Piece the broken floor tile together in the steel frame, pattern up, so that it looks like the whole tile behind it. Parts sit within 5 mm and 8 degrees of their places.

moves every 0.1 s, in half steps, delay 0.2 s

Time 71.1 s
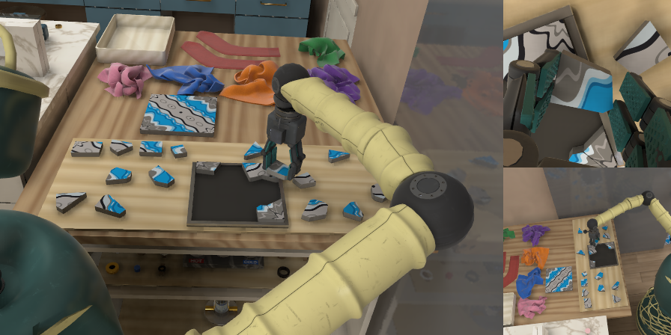C537 R528682493500600500586499449059e573615381

R367500495499450502500
R383500496499456502500
R404500497499464502500
R433508497499474502500
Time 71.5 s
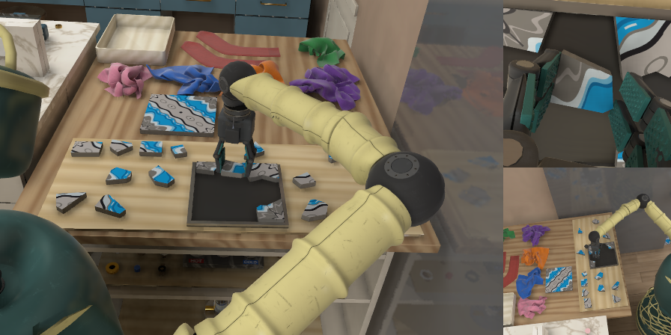C537 R499682492500600499599500486059e566614392

R459518498500484500500
R480514500502492501500
hold
hold
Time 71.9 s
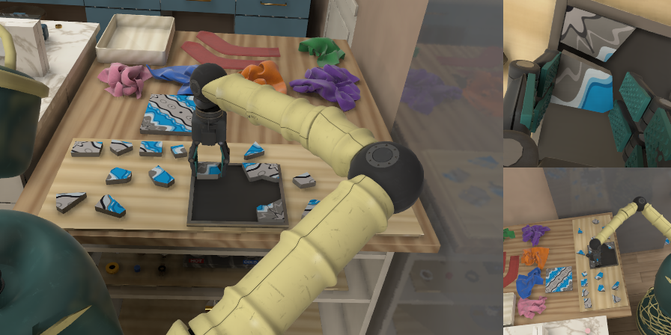C537 R486685492500600499600500504059e560614399

hold
R499502502
R499504502
R499510502
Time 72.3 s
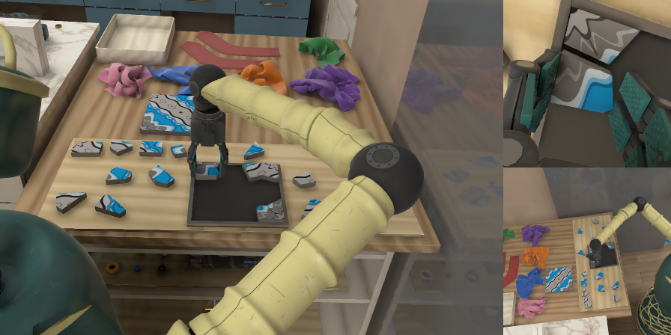C537 R485685492500600500600500504059e560615399

R499514502
R496518503
R494518504
R496512503
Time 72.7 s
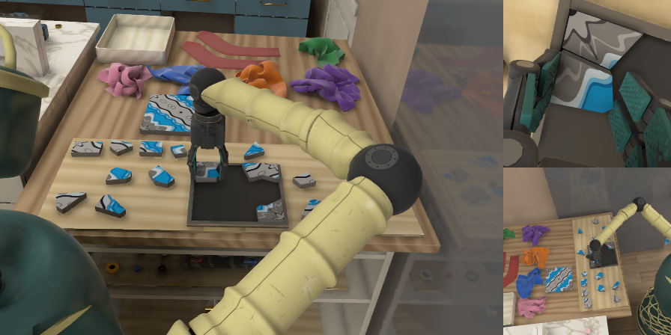C537 R485688492500600500600500504059e560616400

R499504502500500500514
R500500500500500500507
hold
hold
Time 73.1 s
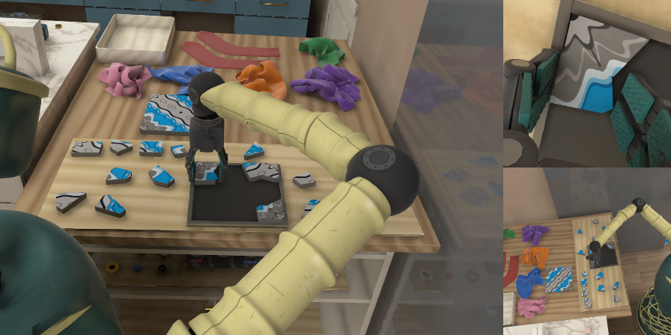C537 R485690493500600499600500504069e560617401

R500496500
R500484500
R498470499500502500500
R489464499500508500500
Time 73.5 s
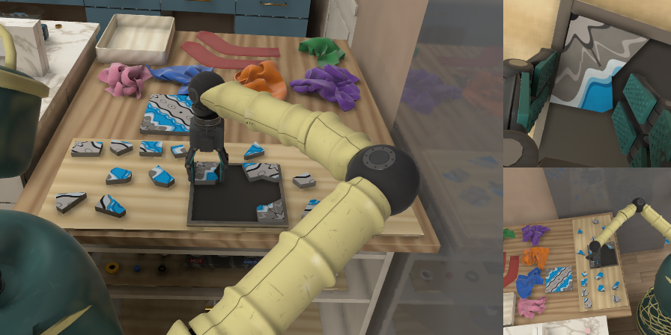C537 R485689493500600499600500504066e560617401

R477466502500516500516
R459476503500528500500
R444484502500540500500
R430494503500548500500
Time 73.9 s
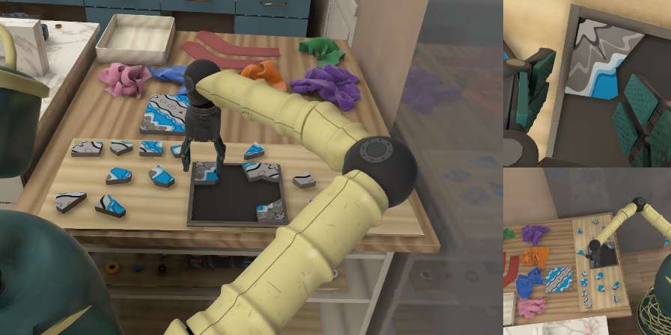C537 R481682493500600500600500495075e558613401

R424502502500554500500
R430512503500550500500
R442520501500542500500
R460524501499530502500
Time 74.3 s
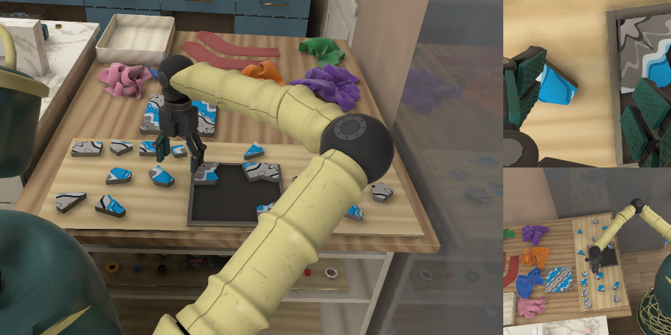C537 R466681494500600499591500458082e548607406

R475522502499518502500
R488514501
hold
R500498500502500501500
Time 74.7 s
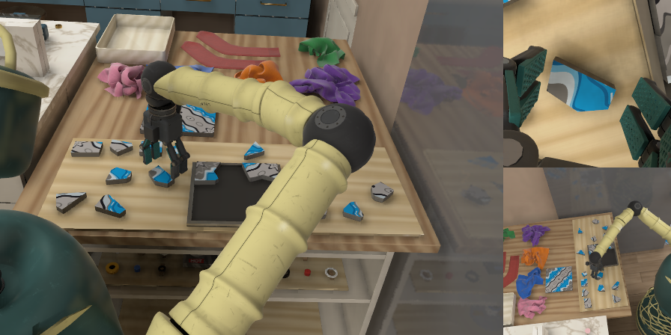C537 R458686494499600499581500441082e542606411

R501498498
hold
R500502500
R500512500
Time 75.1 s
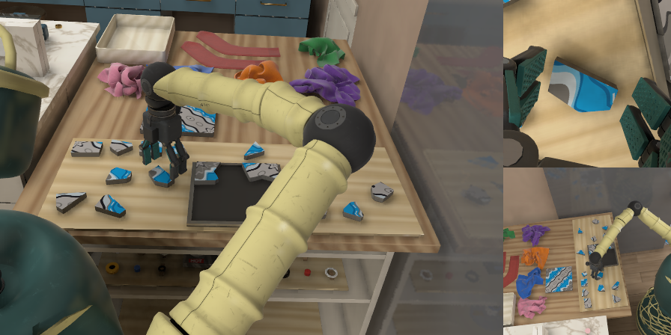C537 R458686494499600499580500441082e542606411

R500522500
R500522500
R500516500
hold
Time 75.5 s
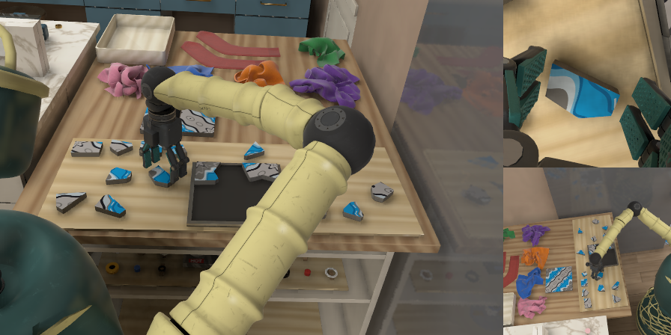C537 R458690494499600499581500441082e542607412

R500502500500500500479
hold
hold
hold
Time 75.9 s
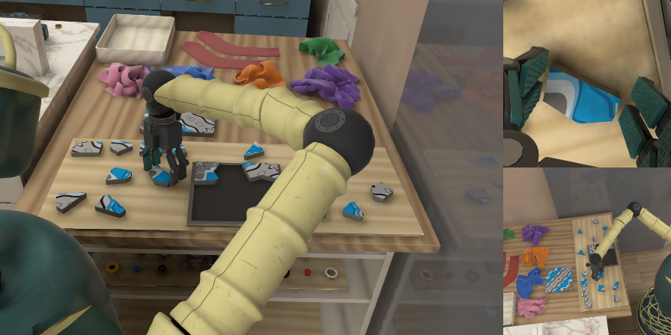C537 R458691494499600499581500441071e542608412

R500496500
R500480500
R502462501500502500500
R515458501500510500500
R532464502500520500500
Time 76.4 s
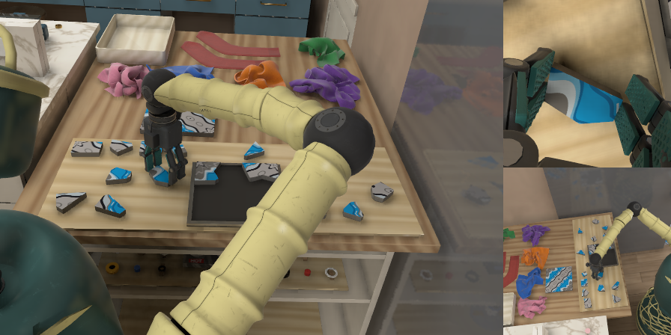C537 R458689494499600499581500441069e542607412

R561478507500538500500
R587492508500554500500
R606498510500564500500
R616498512500570500500
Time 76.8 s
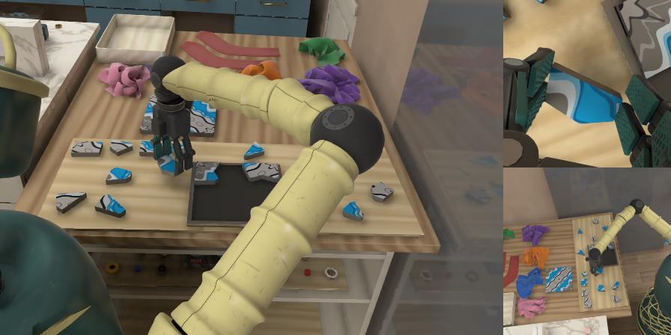C537 R466682495499600500569500428069e545603407

R608498511500566500500
R589502509499556497500
R564510506499540497500
R538518504501524498500
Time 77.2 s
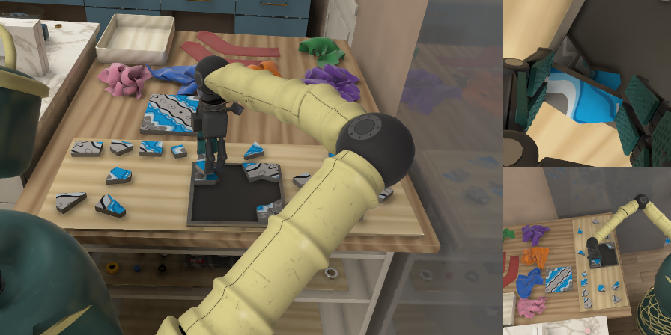C537 R490682497498600500525500403069e554601397

R517514501
R504504500500502500500
hold
hold
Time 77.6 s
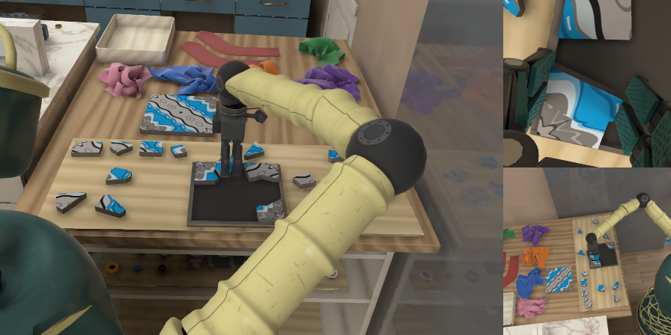C537 R500685498499600500504500400069e556602395

hold
hold
hold
R497500501
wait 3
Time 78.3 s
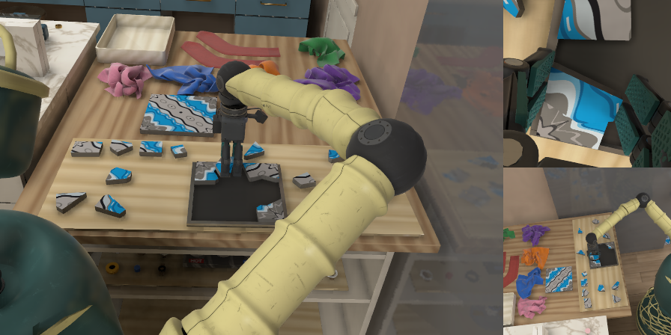C537 R500685498499600500504500400069e556602395

R500500500
R500504500
R500512500500502500500
R500516500e496500503
R496518503
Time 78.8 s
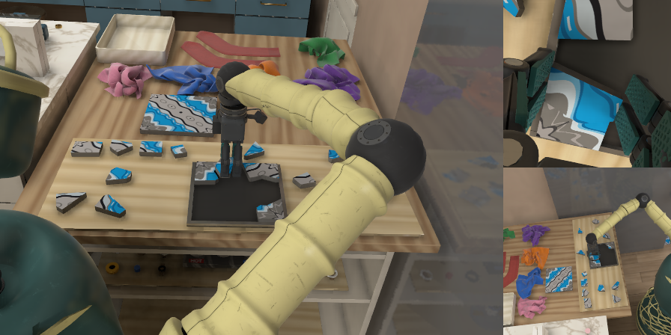C537 R500686498499600500504500400069e556602395

R494516504
R496512503
R497506501500500500514
R499506502498500499507
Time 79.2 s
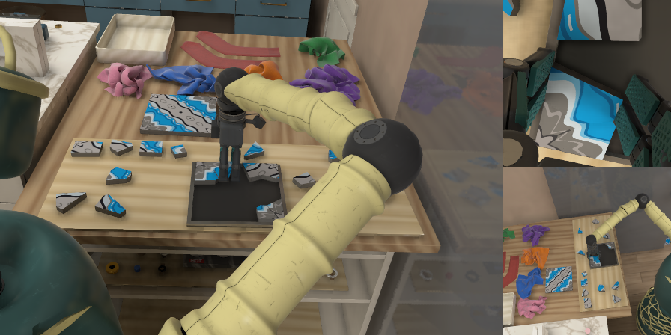C537 R499689498499600500504500400069e555603396

hold
R500500500500500500500
R501496498
R500484500
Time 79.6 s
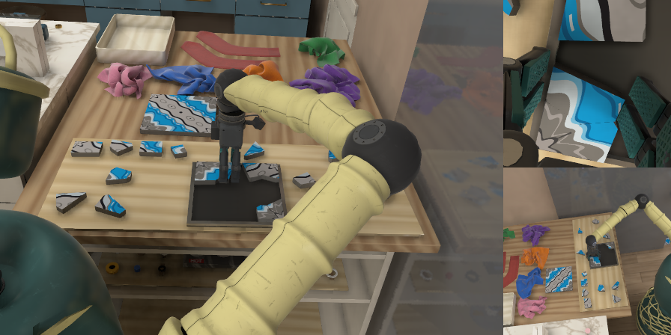C537 R499690499499600500504500400077e555603397

R497470501
R485462504
R471464511500500500487
R450474521
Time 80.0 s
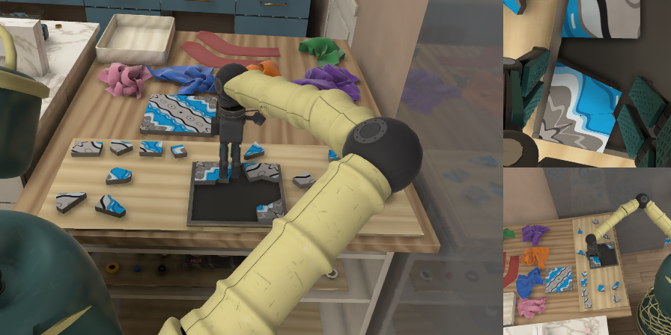C537 R498686499499600500504500400077e555602396

R431486529
R412494536
R402498540
R399500541
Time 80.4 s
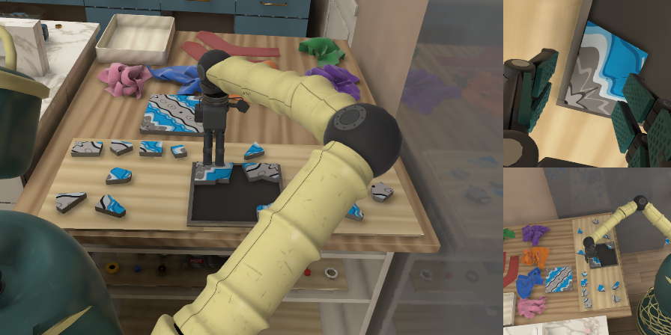C537 R486681504499600500504500400064e548599401

R401502542
R399502541500502500500e420502553
R402502540e419504550
R412506536e430510545
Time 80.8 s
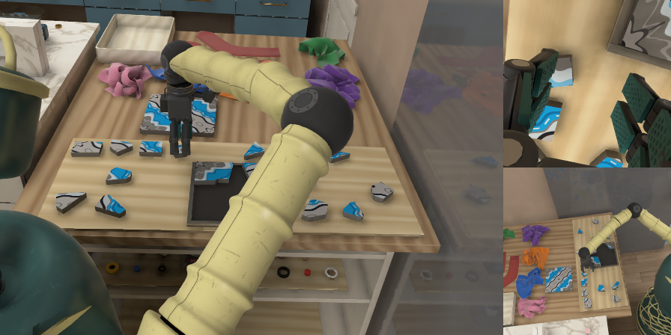C537 R464681514499600499504499400064e533600415

R428512530e443514537
R450520521
R468522512
R486514507
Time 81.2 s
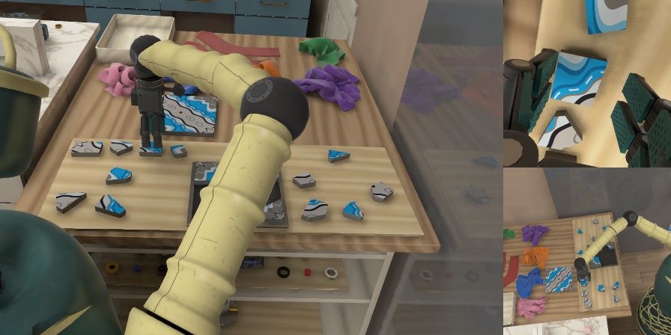C537 R446683521499600499503499400064e516602425

hold
hold
hold
hold
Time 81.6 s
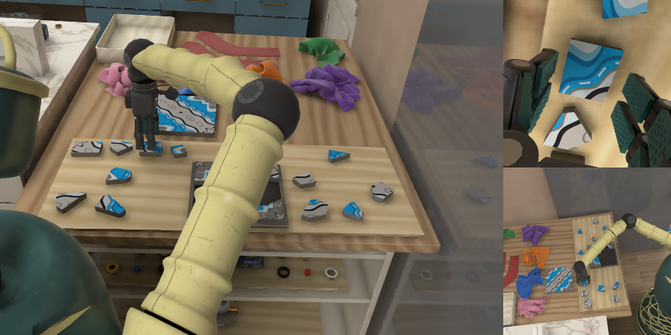C537 R443685522499600500503500400064e513604428

hold
R503500499
hold
hold
hold
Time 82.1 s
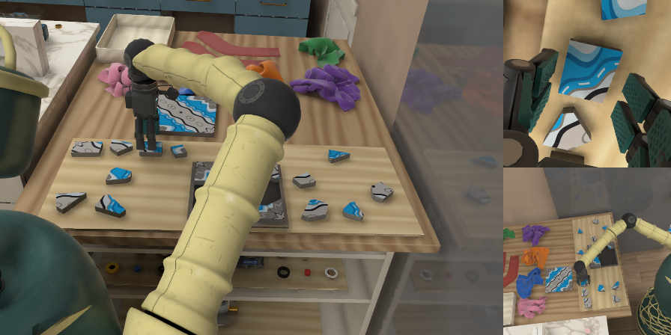C537 R443685522499600500503500400064e513604427

R498512499
R500526500
R499528502
R499518502
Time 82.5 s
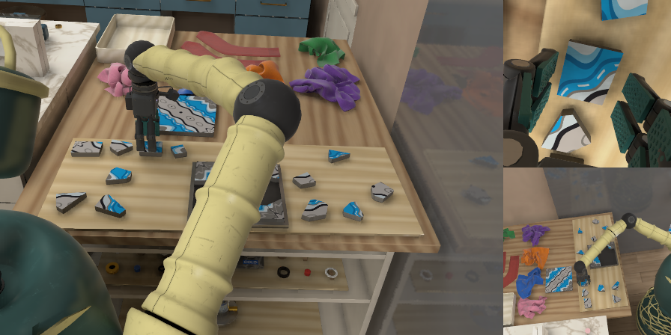C537 R443687522499600500503500400064e513605428

R498508499
R501502498502500501478
R500500500
hold
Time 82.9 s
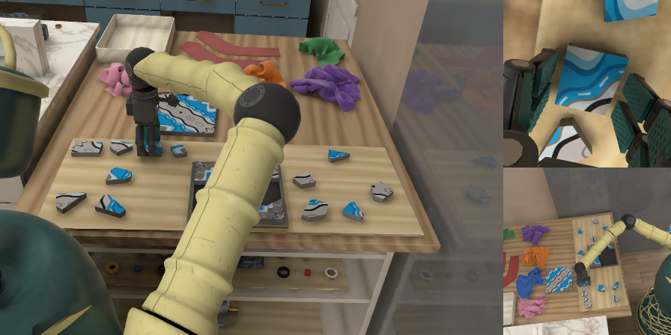C537 R443691522499600500503500400064e514607429

hold
R498496499
R501480498
R502462496500498500500
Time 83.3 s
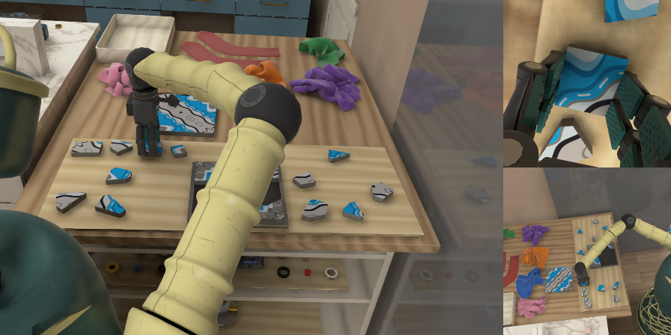C537 R443691523499600500503500400050e514607428

R507458490500492500500
R517464482500482500500
R532478469498468499500
R544490454498454499500e556496469
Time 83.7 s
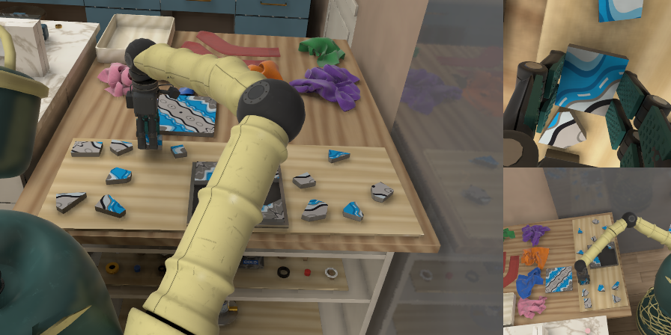C537 R444683521499600501508501400050e515604427

R553498443500442500500e571500461
R560498438500436500500e581504454
R562498434498434499500e582510452
R563498432498432499500e580516451
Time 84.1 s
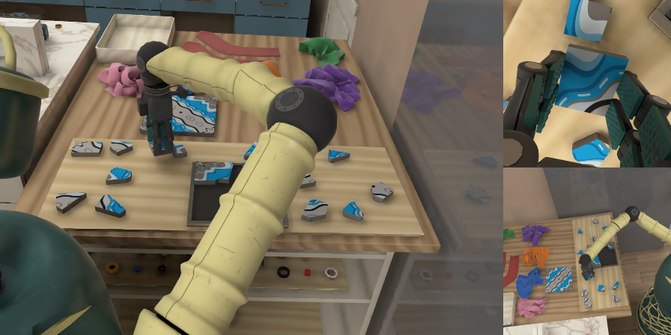C537 R455682510499600501544501410050e527603419

R563500432498432499500e579518449
R565500433497432501500e576520447
R564500435498434499500
R561500436498434499500
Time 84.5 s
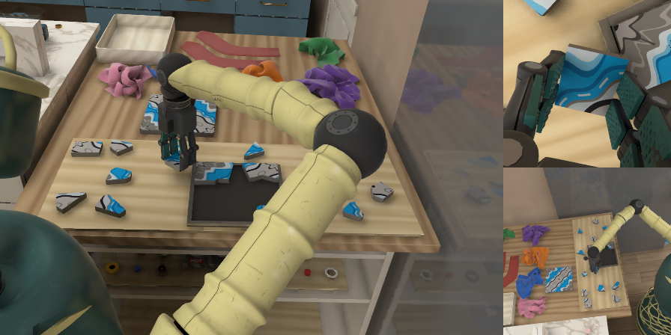C537 R468681495499600501583501444050e546606408

R554500441498440499500
R547504451498452499500
R531512466498466499500
R518518480498478499500
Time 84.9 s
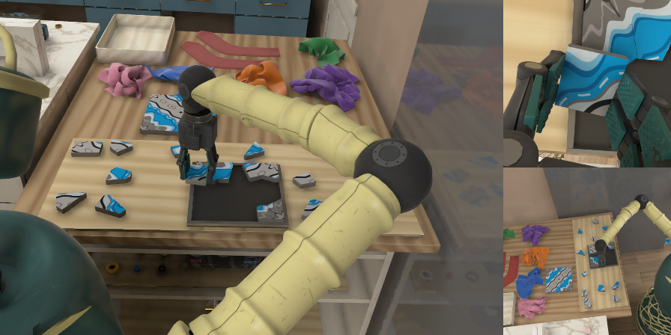C537 R481682482499600500599501488050e561610395

R509514491498490499500
hold
hold
hold
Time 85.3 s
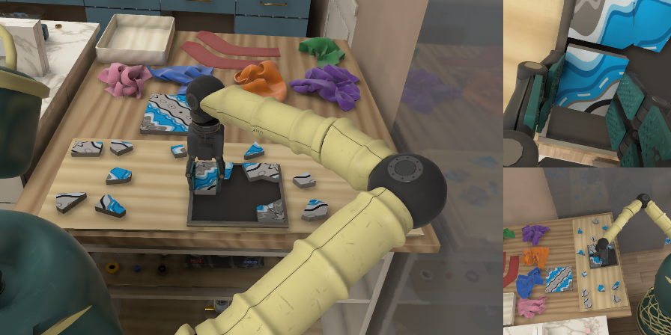C537 R485685478499600499600501502050e566614391

R499502502
R499504502
R499510502
R497514501
R496518503
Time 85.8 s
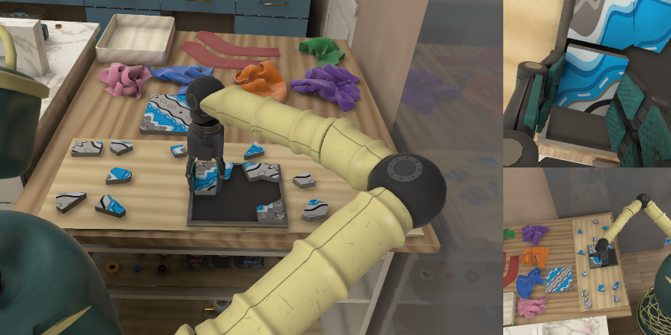C537 R485685478499600499600501502050e566614391

R496518503
R496512503
R497506501500500500514
R498502499500500500506
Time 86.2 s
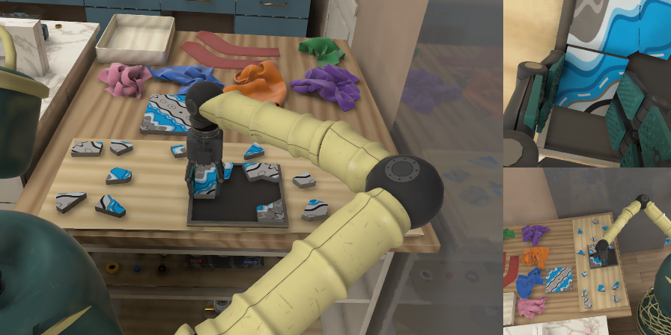C537 R484689478499600499600501502050e566616392

R500500500
hold
hold
hold
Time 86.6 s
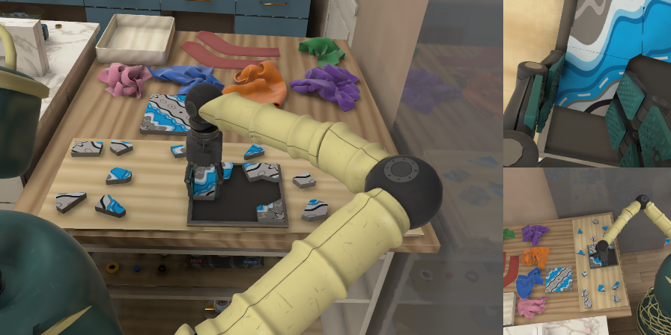C537 R484690478499600499600501502050e566616393

R500496500
R498484499
R496470500
R484464506500508500500
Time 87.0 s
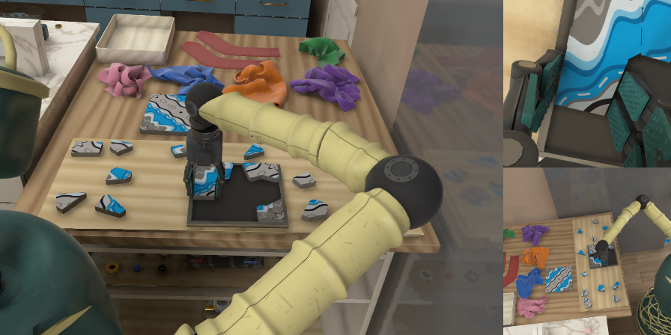C537 R484689478499600499600501502057e566616393

R472466513500516500500
R477480511e490506517
Re508540515
R504500500e516556512
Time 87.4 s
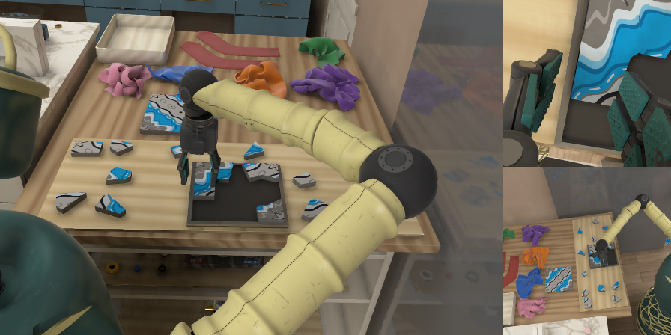C537 R480682480499600499600500495057e563612394

Re515554511
Re513552510
Re509554513
R496502503500504500506e503552517
